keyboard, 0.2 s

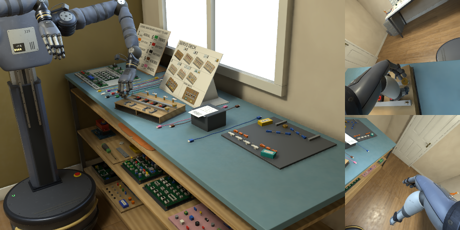R -500 376 1579, 0 100 0, 52 0 -85, 96, tips 15 -12 123, 21 106 124, 4 106 125, -13 107 122, -28 104 102. L -277 681 1875, 0 100 1, 41 -1 91, 26, tips 15 -27 124, 24 -67 125, 6 -67 125, -10 -40 66, -21 -39 59. Base. Camera 1544, -2 40 92, 100 5 0

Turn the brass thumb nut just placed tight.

L> q11 x1
